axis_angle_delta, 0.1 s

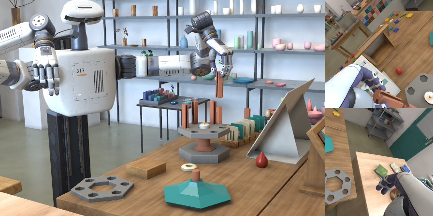R 452 -312 320, 0 0 -100, 93 -36 0, 67, tips 15 6 124, 24 88 125, 7 88 126, -10 41 66, -21 39 59. L 567 327 319, -1 -1 -100, -99 -12 1, 20, tips 15 -28 125, 24 -63 125, 7 -64 126, -10 -43 56, -22 -41 51. Base. Camera 1775 -895 547, -77 60 -21, 62 79 -2

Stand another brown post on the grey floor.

right position: 0.0 0.0 0.0; rotation: 0.98 -0.09 0.18 0.1; gripper: 6.8; thumb: 0.0 0.0 0.0; index: 0.0 0.0 0.0; middle: 0.0 0.0 0.0; ring: 0.0 0.0 0.0; little: 0.0 0.0 0.0
left position: 3.6 -2.7 -2.7; rotation: 0.03 -0.02 1.00 7.9; gripper: 0.5; thumb: 0.1 -1.5 -0.4; index: -0.1 0.6 -0.2; middle: 0.0 0.9 -0.3; ring: 0.0 0.0 0.0; little: 0.0 0.0 0.0
